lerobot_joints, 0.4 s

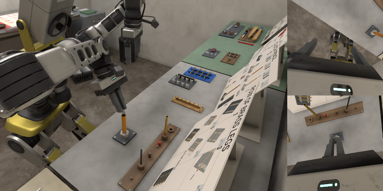R joints 127 24 -98 127 -81 89 -63, 345 -72 139, 41 -14 -90, -32 -95 0, 10. L joints 133 50 -93 118 129 -102 72, 305 178 219, 0 0 -100, 0 -100 0, 110. Torso joints 260. Base. Camera 553 -541 562, -21 78 -59, 96 28 2
{"right_j1.pos": 127.1, "right_j2.pos": 24.3, "right_j3.pos": -98.0, "right_j4.pos": 126.5, "right_j5.pos": -80.5, "right_j6.pos": 88.7, "right_j7.pos": -62.6, "right_grip.pos": 9, "left_j1.pos": 132.5, "left_j2.pos": 49.9, "left_j3.pos": -93.1, "left_j4.pos": 118.0, "left_j5.pos": 128.5, "left_j6.pos": -102.5, "left_j7.pos": 71.7, "left_grip.pos": 100, "t1.pos": 260.3, "forward.pos": 0.0, "left.pos": 0.0, "turn_left.pos": 0.0}

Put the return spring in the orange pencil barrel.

{"right_j1.pos": 126.6, "right_j2.pos": 24.4, "right_j3.pos": -98.4, "right_j4.pos": 126.9, "right_j5.pos": -81.1, "right_j6.pos": 88.3, "right_j7.pos": -62.3, "right_grip.pos": 6, "left_j1.pos": 132.5, "left_j2.pos": 49.9, "left_j3.pos": -93.1, "left_j4.pos": 118.0, "left_j5.pos": 128.5, "left_j6.pos": -102.5, "left_j7.pos": 71.7, "left_grip.pos": 100, "t1.pos": 260.3, "forward.pos": -0.1, "left.pos": 0.0, "turn_left.pos": 0.0}
